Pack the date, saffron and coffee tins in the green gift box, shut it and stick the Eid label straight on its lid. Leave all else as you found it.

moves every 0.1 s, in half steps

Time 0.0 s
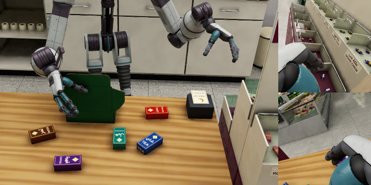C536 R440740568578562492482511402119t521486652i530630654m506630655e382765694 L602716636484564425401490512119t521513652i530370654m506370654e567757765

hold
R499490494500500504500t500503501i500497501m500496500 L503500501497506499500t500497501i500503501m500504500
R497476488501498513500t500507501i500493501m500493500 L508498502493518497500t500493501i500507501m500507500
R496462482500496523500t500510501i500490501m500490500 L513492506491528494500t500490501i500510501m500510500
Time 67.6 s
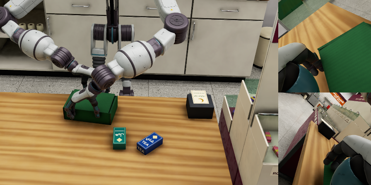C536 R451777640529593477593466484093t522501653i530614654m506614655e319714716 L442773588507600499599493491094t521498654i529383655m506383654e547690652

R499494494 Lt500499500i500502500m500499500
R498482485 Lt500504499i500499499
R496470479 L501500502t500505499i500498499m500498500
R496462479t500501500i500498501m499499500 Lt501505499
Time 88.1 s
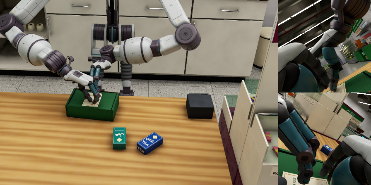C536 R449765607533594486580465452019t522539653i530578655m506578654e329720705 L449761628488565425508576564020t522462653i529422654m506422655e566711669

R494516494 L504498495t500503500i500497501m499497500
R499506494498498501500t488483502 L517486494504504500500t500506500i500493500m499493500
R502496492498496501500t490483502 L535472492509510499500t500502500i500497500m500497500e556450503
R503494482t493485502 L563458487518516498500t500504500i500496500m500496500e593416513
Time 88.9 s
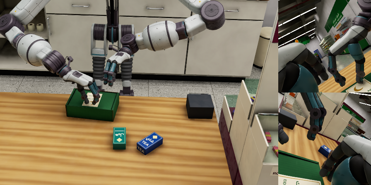C536 R449763603532594486581465453032t515526655i530578655m506578654e331719702 L472748622477579443524561575045t522474653i530409654m506409655e598680679

R506496517t503504500 L598472449530524495500t500512500i500489500m500489500e592386572
R511492540t506505500 L596470447529524494500t500509500i500491500m500492500e573394568
R510492562t505508499 L589472454527522495500i500495500m500495500e554404556
R509500575t504508499 L568480469520518497500e529428536
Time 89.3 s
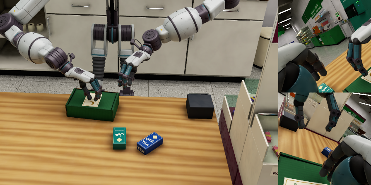C536 R450763611532594486581466453026t519532654i530578655m506578654e328719706 L492743613473590466540543581068t521486653i530397654m506398655e614658693

R509498567 L543482478513512499500e513448518
R505510546 L520494487e502474503
R501524528
R497524511 L501502497
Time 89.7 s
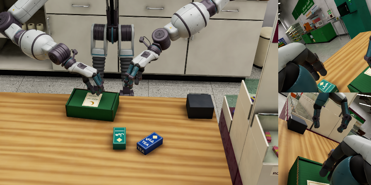C536 R452764622532594486581465453021t521537654i530578655m506578654e325720712 L497741611471592472545538581069t521487653i530397654m506397655e616651695

R497524507
hold
hold
R502512499
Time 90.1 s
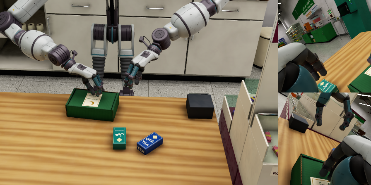C536 R451766623532594486581465453017t520541653i530578655m506578654e324720713 L497741611472592472545538581069t521487653i530397654m506397655e616651695

Rt502496500
hold
Rt502495501
Rt502494502 L501500502
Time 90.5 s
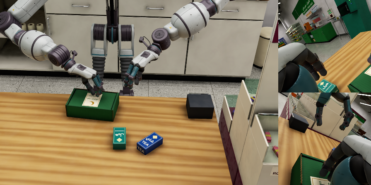C536 R451766623532594486581465453017t521541652i530578655m506578654e324720713 L497741610472592472545538581069t521487653i530397654m506397655e616651695

Rt502494502 L502500503
Rt502493502
R503510501
Rt503492502
hold
R503504501t503488502i500503500m500503500
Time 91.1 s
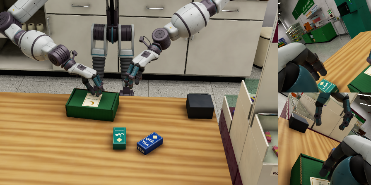C536 R451766623532594486581465453018t521540652i530578655m506578654e324720713 L498741611472592472545538581069t521487653i530397654m506397655e616651695

R503486501t503483502i500507500m500507500
R500466500t502479501i500510500m500510500
R491448496t500484500i500511500m500511500
R475444497t498493499i500511500m500511500
